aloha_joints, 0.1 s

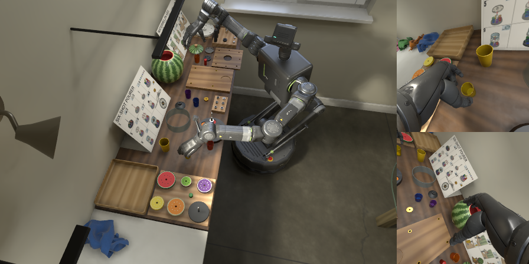R joints 134 71 -76 107 -87 101 -143, 432 -350 321, 0 0 -100, 100 0 0, 96, tips 15 -12 123, 21 106 124, 4 106 125, -13 107 122, -28 104 102. L joints 98 23 -80 53 73 -58 39, 749 144 79, 1 -24 -97, -100 -3 0, 41, tips 15 -8 124, 15 -85 126, 6 -44 74, -10 -40 66, -21 -39 59. Torso joints 175. Base. Camera 982 817 1314, -23 -50 -83, -89 46 -3
[1.712, 0.406, -1.403, 0.931, 1.277, -1.012, 0.674, 0.43, 0.015, -0.008, 0.124, 0.015, -0.085, 0.126, 0.006, -0.044, 0.074, -0.010, -0.040, 0.066, -0.021, -0.039, 0.059, 2.343, 1.233, -1.324, 1.875, -1.526, 1.767, -2.499, 1.00, 0.015, -0.012, 0.123, 0.021, 0.106, 0.124, 0.004, 0.106, 0.125, -0.013, 0.107, 0.122, -0.028, 0.104, 0.102, 0.175, 0.000, 0.000, 0.000]

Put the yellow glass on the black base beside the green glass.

[1.708, 0.408, -1.405, 0.935, 1.272, -1.006, 0.679, 0.43, 0.015, -0.009, 0.124, 0.015, -0.084, 0.126, 0.006, -0.044, 0.074, -0.010, -0.040, 0.065, -0.021, -0.039, 0.059, 2.342, 1.233, -1.324, 1.874, -1.527, 1.767, -2.499, 1.00, 0.015, -0.012, 0.123, 0.021, 0.106, 0.124, 0.004, 0.106, 0.125, -0.013, 0.107, 0.122, -0.028, 0.104, 0.102, 0.175, 0.000, 0.000, 0.000]
